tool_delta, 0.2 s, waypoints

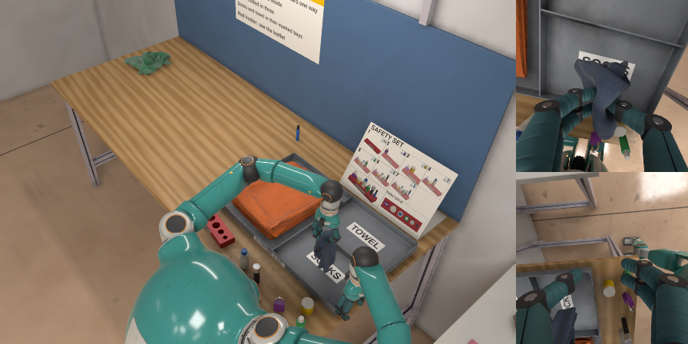R 272 1279 791, -1 100 1, -79 -1 -61, 50, tips 0 -34 146, 12 33 147, -12 32 147. L 221 1313 1082, -1 100 1, 76 1 -65, 8, tips 0 12 143, 12 -13 145, -12 -13 145. Base. Camera 1488, -1 68 74, 100 1 0

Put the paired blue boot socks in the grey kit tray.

R500500500499500499500t500501500i500500500m500500500 L500500525499501508492t500484492i500513495m500514494 B500500500
